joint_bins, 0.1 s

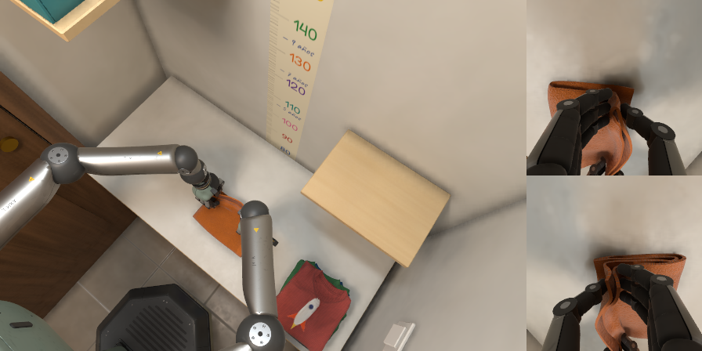R joints 83 20 -101 67 -68 -1 -43, 636 -113 46, 7 10 -99, -100 0 -7, 12, tips 0 -16 145, 23 13 147, 0 13 146, -23 13 146. L joints 82 13 -100 62 -68 -1 -42, 639 61 46, 8 -11 -99, 100 -1 8, 10, tips 0 15 145, 23 -12 146, 0 -12 147, -23 -13 147. Torso joints 745. Base. Camera 462 -282 1176, 28 21 -94, 62 -79 1

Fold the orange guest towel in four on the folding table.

128 130 128 131 130 126 129 38 128 126 128 128 131 128 128 130 128 128 131 128 128 129 128 130 129 127 128 33 128 131 127 128 125 128 128 126 128 128 125 128 128 128 128 128
